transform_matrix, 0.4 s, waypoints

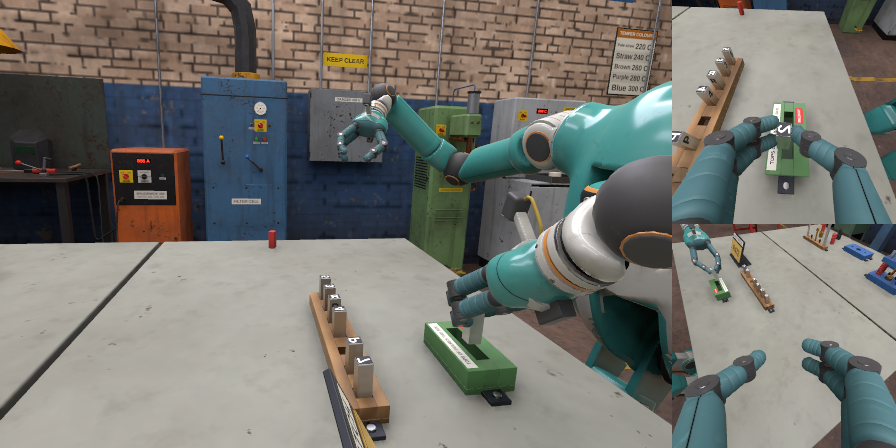R 384 -480 240, 53 57 -63, 77 -63 9, 39, tips 0 -29 145, 12 27 146, -12 27 146. L 453 46 87, -11 -77 -63, -99 16 -3, 10, tips 0 14 145, 12 -13 146, -12 -14 146. Base. Camera 762 390 273, -35 -91 -21, -94 35 3
right matrix: 0.340 0.774 0.534 0.384 0.536 -0.626 0.566 -0.480 0.773 0.094 -0.628 0.240; gripper: 0.039; thumb: 0.000 -0.029 0.145; index: 0.012 0.027 0.146; middle: -0.012 0.027 0.146
left matrix: -0.120 -0.987 -0.108 0.453 -0.616 0.159 -0.772 0.046 0.779 -0.027 -0.627 0.087; gripper: 0.010; thumb: 0.000 0.014 0.145; index: 0.012 -0.013 0.146; middle: -0.012 -0.014 0.146
base: 0.000 0.000 0.000

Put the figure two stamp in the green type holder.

right index: 0.012 0.028 0.146; middle: -0.012 0.028 0.146
left matrix: -0.120 -0.987 -0.105 0.453 -0.617 0.157 -0.771 0.047 0.778 -0.027 -0.628 0.083; gripper: 0.000; thumb: 0.000 -0.003 0.137; index: 0.012 0.000 0.140; middle: -0.012 0.000 0.140
